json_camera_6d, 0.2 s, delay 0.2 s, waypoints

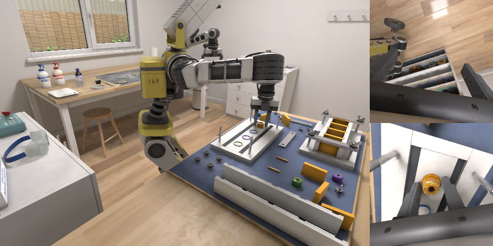R 349 1 956, -1 91 42, 97 10 -20, 37. L 177 -366 1377, -1 91 42, 96 -11 25, 110. Base. Camera 452, 1 -91 -42
{"right": {"position": [0.349, 0.001, 0.956], "rotation": [0.226, -0.409, 0.884, 0.974, 0.103, -0.201], "gripper": 0.037}, "left": {"position": [0.177, -0.366, 1.377], "rotation": [-0.269, -0.411, 0.871, 0.963, -0.106, 0.247], "gripper": 0.110}, "base": [0.000, 0.000, 0.000]}

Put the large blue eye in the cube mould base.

{"right": {"position": [0.356, -0.062, 0.952], "rotation": [0.223, -0.410, 0.884, 0.975, 0.100, -0.200], "gripper": 0.040}, "left": {"position": [0.177, -0.366, 1.377], "rotation": [-0.269, -0.411, 0.871, 0.963, -0.106, 0.247], "gripper": 0.110}, "base": [0.000, 0.000, 0.000]}
